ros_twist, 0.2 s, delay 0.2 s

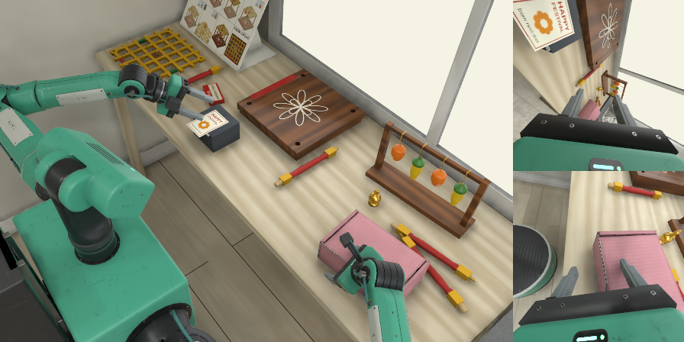R 545 -177 820, 18 64 -75, 94 10 32, 81. L 507 371 970, 73 -45 -51, 48 -19 86, 56. Base. Camera -13 -567 1894, 40 53 -75, 80 -60 0

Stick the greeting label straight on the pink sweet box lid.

right_twist: {linear: {x: 0.000, y: 0.000, z: 0.000}, angular: {x: 0.00, y: 0.00, z: 0.00}}
right_gripper: {position: 0.080}
left_twist: {linear: {x: -0.063, y: 0.188, z: -0.123}, angular: {x: -0.30, y: 0.01, z: -0.03}}
left_gripper: {position: 0.056}
cmd_vel: {linear: {x: 0.000, y: 0.000}, angular: {z: 0.00}}
